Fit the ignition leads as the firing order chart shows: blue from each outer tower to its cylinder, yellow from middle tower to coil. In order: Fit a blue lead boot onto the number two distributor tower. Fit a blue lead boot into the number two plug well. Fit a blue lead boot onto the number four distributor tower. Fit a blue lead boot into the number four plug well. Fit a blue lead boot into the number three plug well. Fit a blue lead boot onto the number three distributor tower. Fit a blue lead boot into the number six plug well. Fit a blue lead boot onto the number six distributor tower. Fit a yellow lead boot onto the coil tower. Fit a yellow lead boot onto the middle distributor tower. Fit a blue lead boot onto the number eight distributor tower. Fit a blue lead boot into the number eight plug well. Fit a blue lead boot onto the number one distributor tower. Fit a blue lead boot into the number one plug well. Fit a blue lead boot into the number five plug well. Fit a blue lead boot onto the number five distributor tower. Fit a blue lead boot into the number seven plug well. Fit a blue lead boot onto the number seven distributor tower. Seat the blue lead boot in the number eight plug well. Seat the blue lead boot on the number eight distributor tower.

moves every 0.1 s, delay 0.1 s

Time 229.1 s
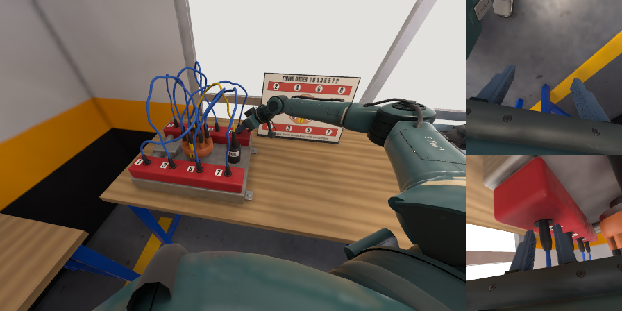C544 R504598396441571538446500416027e588546322 L408704227500600501406500466072e379582208 E480543

R507493494 L503453542500501499460e484471513
R514483490 L503450541501502499463
R522476485 L503449539
R527473480500499500500 L504448538501502499500
R530476476500497500500 L505446536502503499500
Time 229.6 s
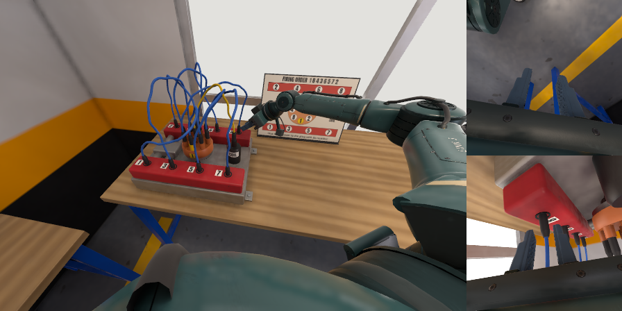C544 R512591391441571538446501416027e595543318 L410680247501600502405502468032e373570211 E480543

R531482471499495500500 L505444535502504499500
R531488468499494500500 L506445531501504499500
R532492467500493500500 L507444530502505498500e494479502
R532494466500493500500 L506443529502505498500e494479501
R532494465500492500500 L506442529502505499500e496483503
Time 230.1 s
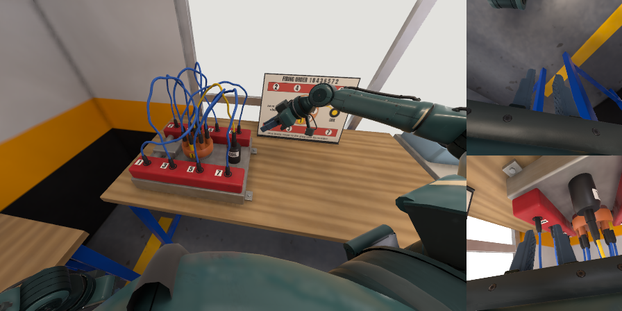C544 R531582372437571532456501410027e615541298 L413645266504600506403506477026e368556211 E480543

R532494465500492500500 L506442528503507498500e497484503
R532494465499493500500 L505441528504509497500e497482503
R532494465499493500500 L503441528505511497500
R530494468500493500500 L502441529506512496500
R518497480500495500500 L502442528507515495500
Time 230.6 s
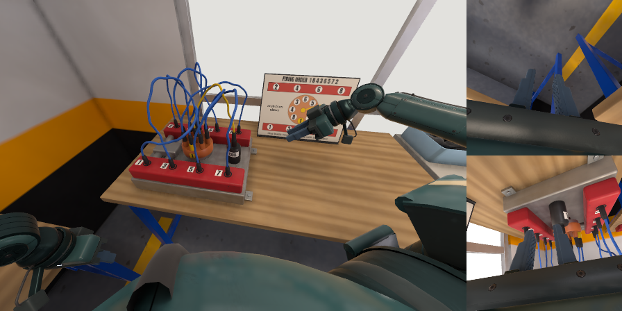C544 R549579354433571523468501405027e626539277 L416613281511599513401512495026e367547213 E480543

R506500494 L500441528508517495500
R500501500 L498441528509520494500
L497441527511523493500
L496440527512525493500
L496440526512526492500
